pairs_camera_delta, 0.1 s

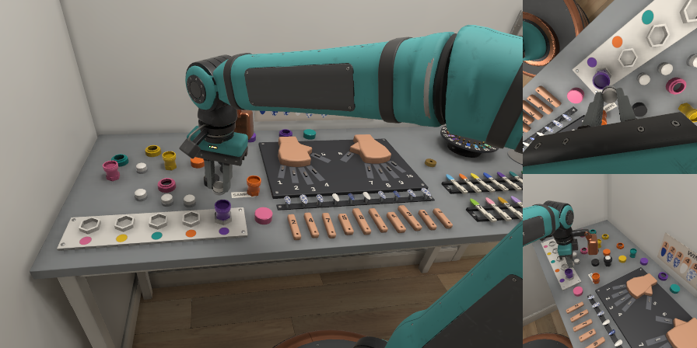R -91 21 705, -5 81 59, -96 -19 18, 24. Camera 527, 5 -81 -59

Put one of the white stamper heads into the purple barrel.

position x=+9 y=+17 z=-11 rotation rx=-0.3 ry=+0.0 rz=-0.1 grip=-4
